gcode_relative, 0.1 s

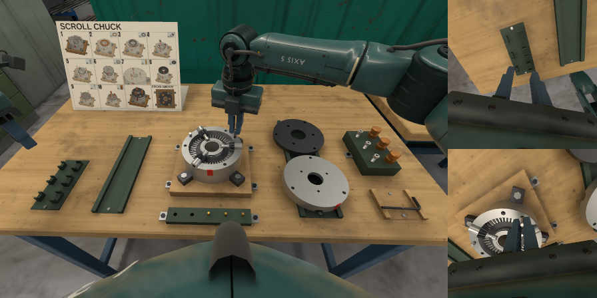R 515 -17 976, -1 0 -100, -28 -96 1, 6. L 409 443 1027, 1 0 -100, -49 -87 -1, 29. Base. Head 2 47. Camera 109 2 1331, 68 2 -73, 3 -100 0

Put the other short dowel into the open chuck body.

T1 G91 G1 X0.0 Y0.1 Z-2.3 A0.0 B0.0 C0.0 S0.0
